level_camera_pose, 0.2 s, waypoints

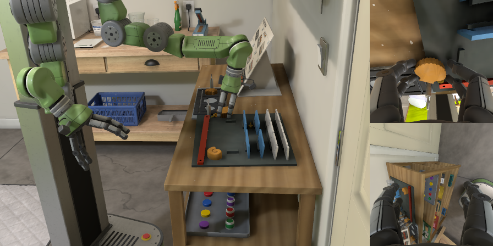R -255 511 965, 60 80 -2, -80 60 -1, 126, tips 18 -74 147, 18 74 147, -18 74 147, -18 -74 147. L 120 603 1389, -20 98 5, -24 0 -97, 62, tips 19 39 147, 18 -39 147, -18 -39 147, -18 39 147. Base. Camera 640, -3 42 91, 100 6 0
R436628491560580498420560499126t500500500i500500500m500500500r500500500 L530651597480598505476500403062t500500500i500500500m500500500r500500500 B500500500

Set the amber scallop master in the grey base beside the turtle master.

L530651597480598505476500403053t500495500i500505500m500505500r500495500
